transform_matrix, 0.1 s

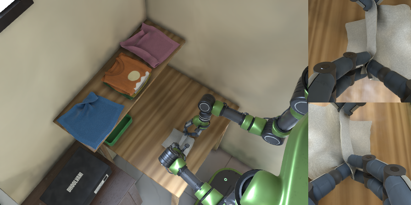R 472 -58 881, 43 53 -73, 86 0 51, 0, tips 0 -17 142, 12 -7 142, -12 -6 143. L 469 41 879, 43 -53 -73, -86 0 -51, 0, tips 0 17 142, 12 6 143, -12 5 144. Base. Camera 204 497 2493, 29 -34 -90, -81 -58 -4
right matrix: -0.276 0.858 0.434 0.472 0.847 0.004 0.532 -0.058 0.455 0.514 -0.728 0.881; gripper: 0.000; thumb: 0.000 -0.017 0.142; index: 0.012 -0.007 0.142; middle: -0.012 -0.006 0.143
left matrix: -0.268 -0.860 0.434 0.469 -0.849 -0.002 -0.528 0.041 0.455 -0.510 -0.730 0.879; gripper: 0.000; thumb: 0.000 0.017 0.142; index: 0.012 0.006 0.143; middle: -0.012 0.005 0.144
base: 0.000 0.000 0.000

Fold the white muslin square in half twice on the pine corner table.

right matrix: -0.259 0.876 0.406 0.488 0.848 0.004 0.530 -0.057 0.463 0.482 -0.744 0.868; thumb: 0.000 0.004 0.131; index: 0.012 -0.021 0.133; middle: -0.012 -0.023 0.132
left matrix: -0.255 -0.874 0.413 0.485 -0.849 -0.001 -0.528 0.043 0.462 -0.486 -0.742 0.865; thumb: 0.000 -0.005 0.131; index: 0.012 0.023 0.132; middle: -0.012 0.022 0.132
